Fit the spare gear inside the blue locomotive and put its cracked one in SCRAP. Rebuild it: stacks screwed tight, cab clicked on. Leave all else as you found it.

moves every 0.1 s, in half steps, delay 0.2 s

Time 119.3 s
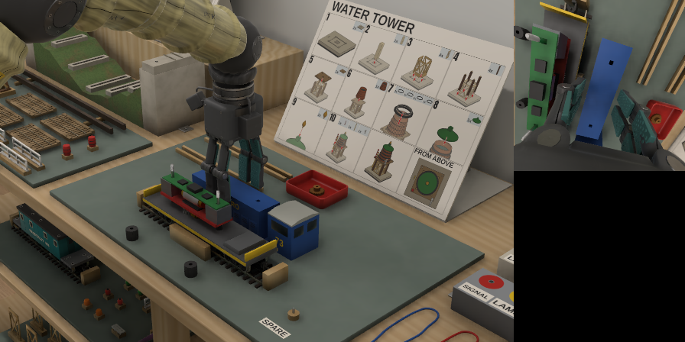C527 R493664560499600500575501567056e447554461

hold
hold
hold
hold
R500500500500500500482
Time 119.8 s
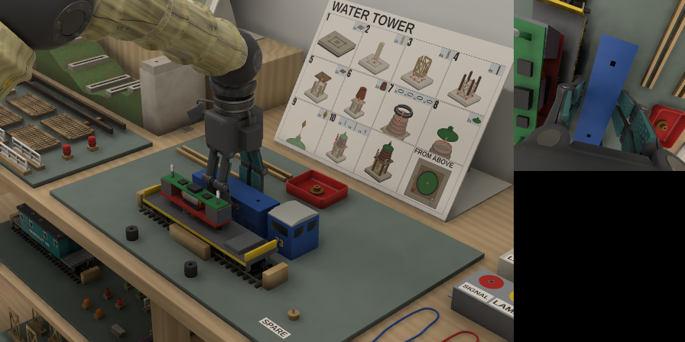C527 R493667561499600500575500567056e449556462

hold
hold
hold
R500496500
R500478500500500500493
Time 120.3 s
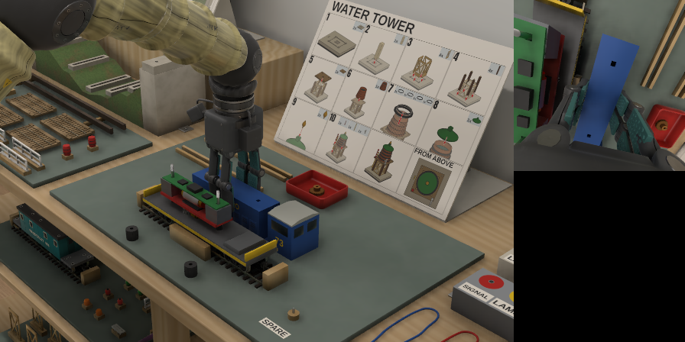C527 R493667561499600500575500567043e449556462

R496454498500500500504
R489426491
R477406482e472454463
R466402472e469448451
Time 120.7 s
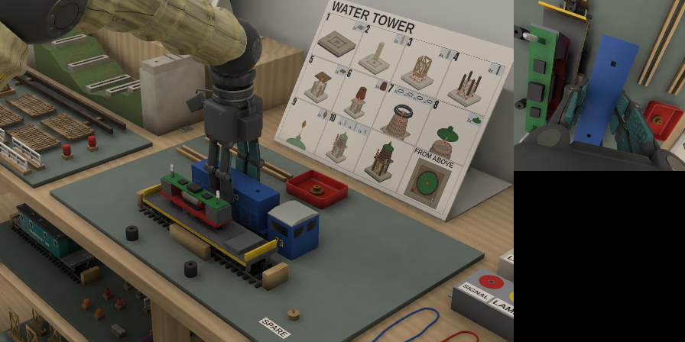C527 R492661560499600500575500567043e448554461

R459408463e463446447
R453424460e462450449
R451444458e466456451
R463484467e480474468
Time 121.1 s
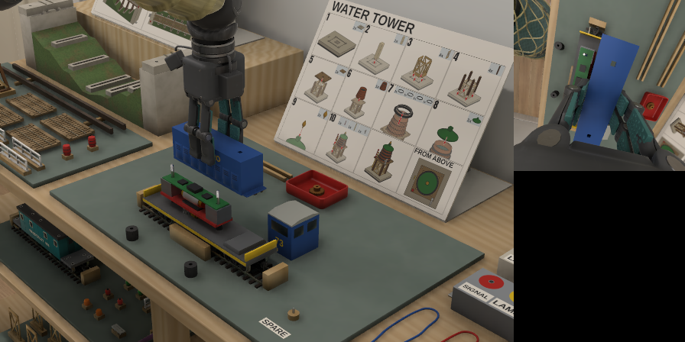C527 R485641554500600501575500567043e440543451

R476524480e496492488
R490556492e508508504
R497566499e515516514
R499560498e515516514
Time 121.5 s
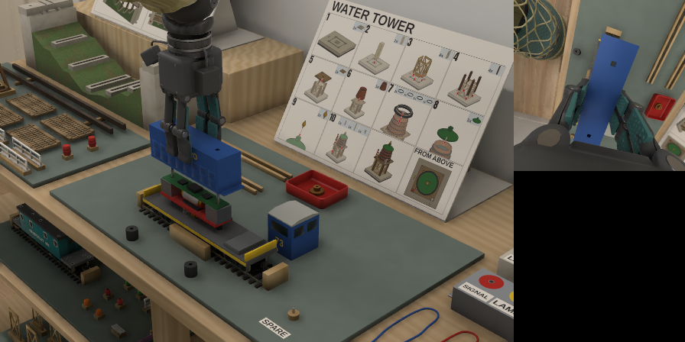C527 R478640548500600500575500567043e436537444

R501548497e511512512
R500534500e508508509
R498520501
hold
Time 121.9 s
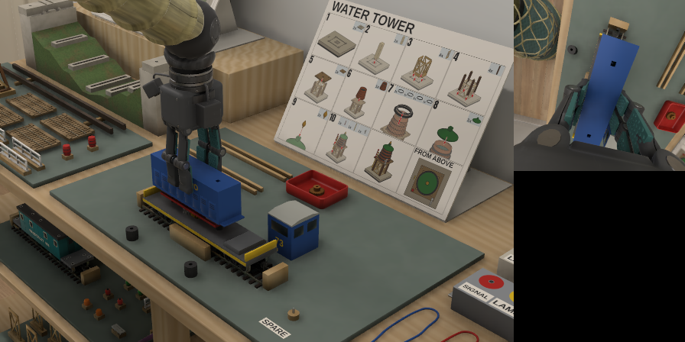C527 R478652547499600500575501567043e438540447

hold
R500498500
R500500500
hold
hold
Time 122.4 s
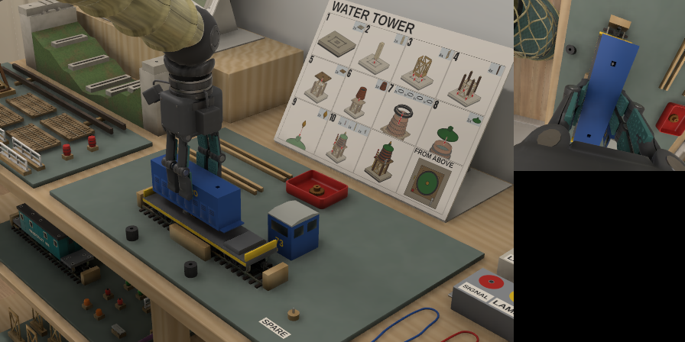C527 R478654547499600500575500567043e439541448

R500502500
R500506500
R500510500
R500510500
R498510501
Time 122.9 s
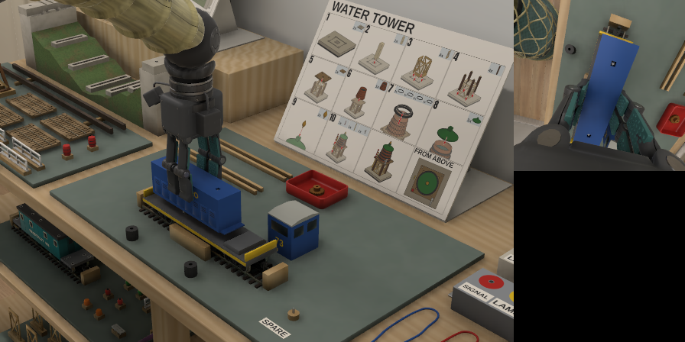C527 R478655547499600500575501567043e439541448

R498510501
R500510500
R500508500
hold
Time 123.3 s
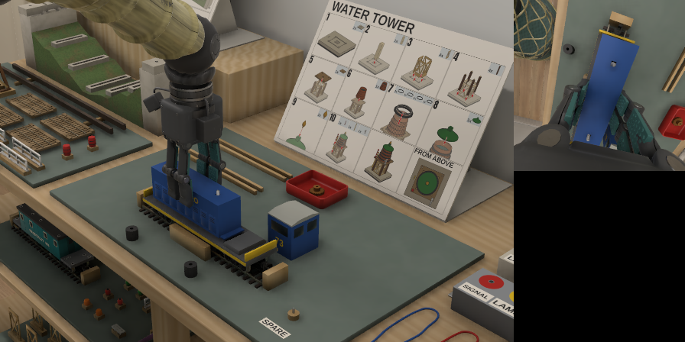C527 R478657548499600500575500567043e440542449

hold
R500500500500500500512
hold
hold
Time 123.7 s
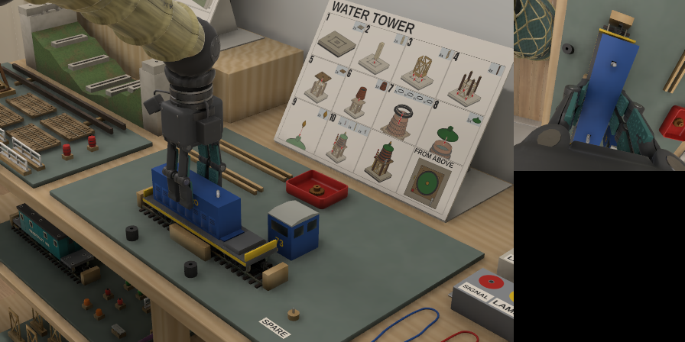C527 R478658548499600500575500567043e440542449

hold
hold
R500486500
R500464500500498500500e495492486
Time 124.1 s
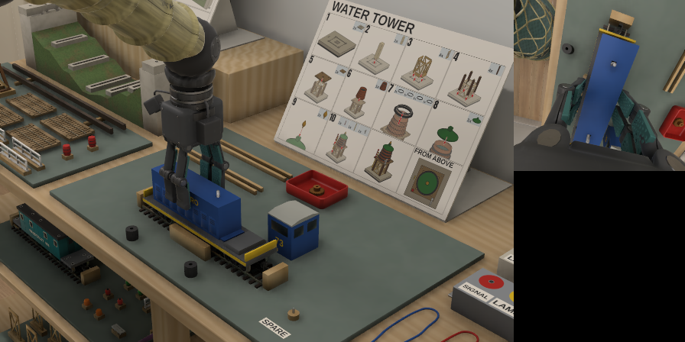C527 R478658548499600500575500567056e440542449

R497452499500476500500e505496472
R492456498500444500500e523506462
R484468499500416500500e538516457
R474480498500398500500e547526455
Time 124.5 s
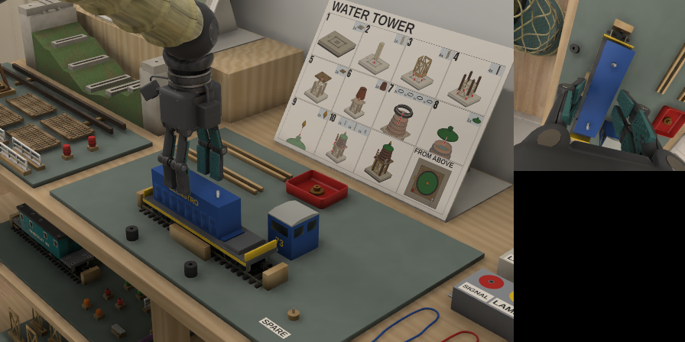C527 R477651547500600500565500576056e440541446

R463488496500390500500e546530458
R455494495501388502500e545532464
R448500495499388503500e543534468
R445506494498390501500e545538474
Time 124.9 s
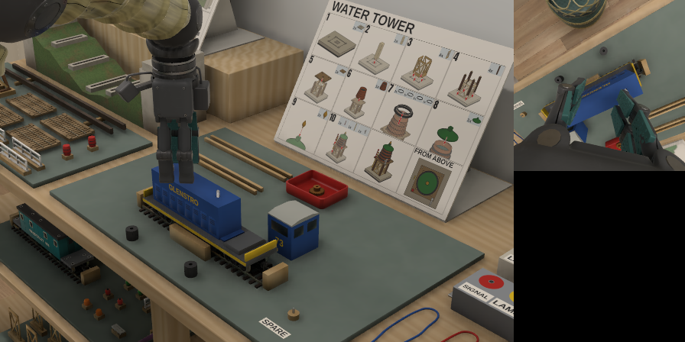C527 R471646547500600500495500600056e449546437

R448514495500390500500e546542478
R451522495501390502500e545546484
R455532495499388503500e548554491
R462542497498390501500e549560497
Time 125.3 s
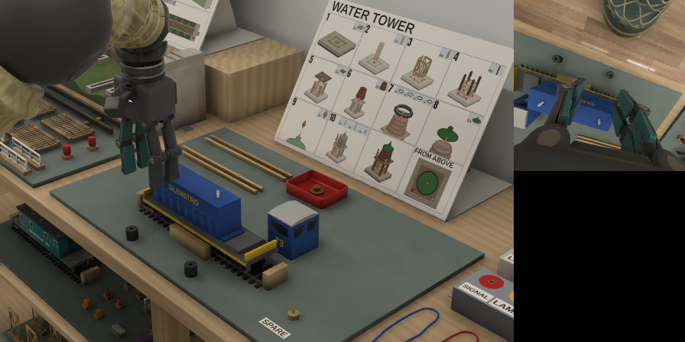C527 R460648545500600500422500563056e458553431

R472554498500400500500e547562501
R484564499501414502500e542562505
R494558499501444502500e531548506
R497546499500476500500e517530507
